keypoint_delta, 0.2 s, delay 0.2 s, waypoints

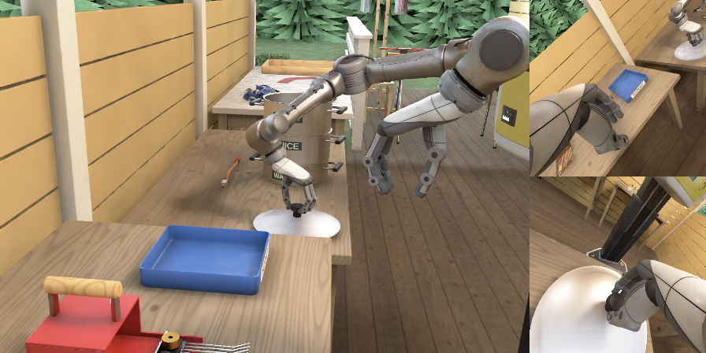R 106 591 1501, 0 100 2, 93 1 -36, 31, tips 15 27 134, 25 74 135, 6 75 135, -11 70 131. L 211 268 775, 0 100 0, 89 0 -45, 32, tips 15 -27 134, 25 -75 135, 6 -75 136, -11 -75 131. Base. Camera 660, 1 32 95, 100 -2 0

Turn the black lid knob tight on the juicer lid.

R500503501536499516466499483t502528492i498483495m500492497r500500500 L500500500496499503504499499t500500500i500500500m500500500r500499500 B500500500
